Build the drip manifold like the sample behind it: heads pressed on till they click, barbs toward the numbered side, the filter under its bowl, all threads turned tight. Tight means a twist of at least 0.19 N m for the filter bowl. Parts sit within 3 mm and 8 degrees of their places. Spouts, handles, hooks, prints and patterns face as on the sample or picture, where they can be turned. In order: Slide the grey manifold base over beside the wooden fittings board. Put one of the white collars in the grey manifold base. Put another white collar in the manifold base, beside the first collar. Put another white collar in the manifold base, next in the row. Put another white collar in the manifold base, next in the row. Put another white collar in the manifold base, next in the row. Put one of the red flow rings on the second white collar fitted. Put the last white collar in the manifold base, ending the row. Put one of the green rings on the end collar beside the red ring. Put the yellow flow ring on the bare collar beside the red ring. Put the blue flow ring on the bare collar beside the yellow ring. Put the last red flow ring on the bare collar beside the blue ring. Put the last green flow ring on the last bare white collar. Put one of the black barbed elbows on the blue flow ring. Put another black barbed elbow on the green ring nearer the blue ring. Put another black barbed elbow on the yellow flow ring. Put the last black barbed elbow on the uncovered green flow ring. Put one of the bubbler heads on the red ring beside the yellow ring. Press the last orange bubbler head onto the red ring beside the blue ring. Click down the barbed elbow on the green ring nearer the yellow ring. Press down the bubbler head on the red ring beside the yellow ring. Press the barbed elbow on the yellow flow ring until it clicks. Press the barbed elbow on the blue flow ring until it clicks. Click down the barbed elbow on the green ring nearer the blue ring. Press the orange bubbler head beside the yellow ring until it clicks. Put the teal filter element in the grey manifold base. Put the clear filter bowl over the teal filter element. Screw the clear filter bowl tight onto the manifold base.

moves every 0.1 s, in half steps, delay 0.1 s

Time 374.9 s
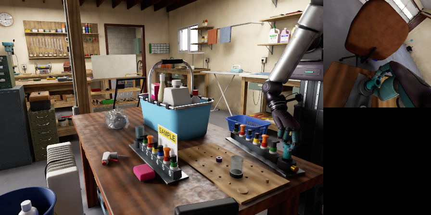C513 R617584439499600499509499400019t515530624i524563625m506564625r490542556l478542551e639452445

R501498503t500501500i500501500m500500501r500500499
Rt500498500i500502500m500502500r500499500
Rt500496500i500504500m500504500r500499500
R501494503t500490500i500511500m500511499r500499502l500499501
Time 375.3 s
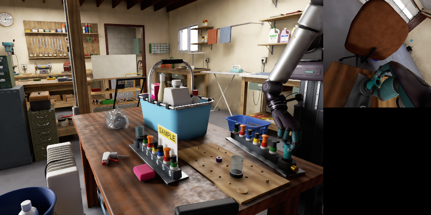C513 R617583439499600499509499400021t515528625i524564625m507565626r490542556l478542550e639452445

R499486502t500486500i500515500m500515500r500499503l500499503
R490476500500498500500m500511500r500499507l501498506
R475470497500494500500t500494500l501499504
R447472492501490498500m500501500
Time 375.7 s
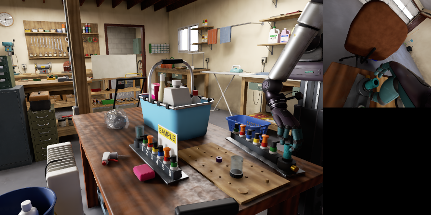C513 R616581439499600499509499400050t515515625i524579626m507580625r490540561l478540555e640451446

R420480486501484498500r500500502l500500502e470500516
R393488482501480498500r500500502e457520514
R378494479501476498500r500500502e448536512
R368496477501474498500r500500502l500500502e442548513
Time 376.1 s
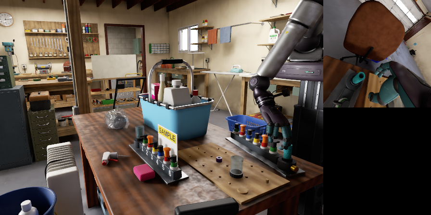C513 R602578436500600500519500402052t515513625i524580625m507580625r490540565l478540557e635450449

R365498477500474500500
R372498477500476500500
R383498480500478500500l501499501
R402498483500482500500
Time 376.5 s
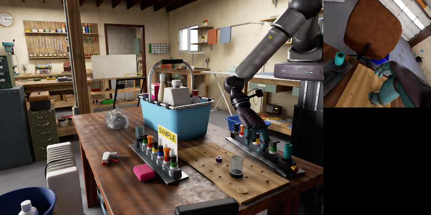C513 R579578432500600500533500406052t515513625i524580625m507580625r490540566l478540559e625459451

R421498487499484502500
R447498492499490502500
R466500496499494502500
R482506497
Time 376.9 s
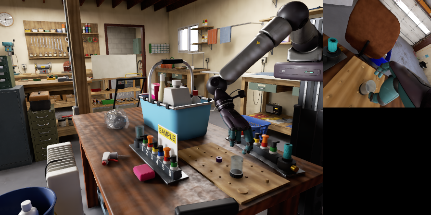C513 R566578429500600500542500409052t515513625i524580625m507580625r490540566l479539560e617467455

R493512500
R499518502
R502520501
R502518501
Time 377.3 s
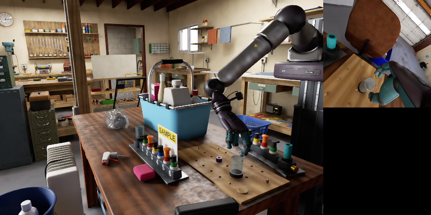C513 R565580429500600500542500409052t515513625i524580625m507580625r490540566l479539560e615470456

R501512503
hold
R501500503
hold
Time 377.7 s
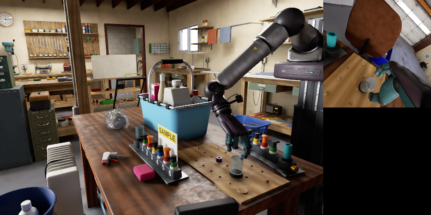C513 R565583429500600500542500409052t515513625i524580625m507580625r490540566l479539560e615472456

hold
R503506502
R505516503
R507526505
R504530505
R504530505
